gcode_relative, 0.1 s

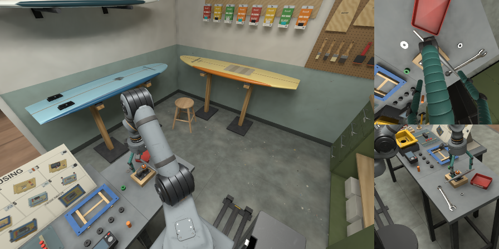R 528 -208 104, 0 0 -100, 0 -100 0, 128. Base. Camera -9 99 853, 46 -63 -63, -81 -59 0

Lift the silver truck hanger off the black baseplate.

G4 P0
